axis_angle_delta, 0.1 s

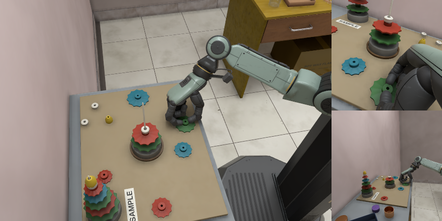R 445 -16 16, -8 39 -92, 98 21 0, 5, tips 23 38 128, 24 73 130, 8 53 86, -14 49 76. Camera 518 529 782, -1 -62 -79, -100 2 0

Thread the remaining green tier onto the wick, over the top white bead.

position: 0.0 0.1 0.7; gripper: 0.0; thumb: 0.1 1.3 -0.6; index: 0.3 -1.4 -0.7; middle: 0.0 0.0 -0.4; ring: 0.0 0.0 -0.2
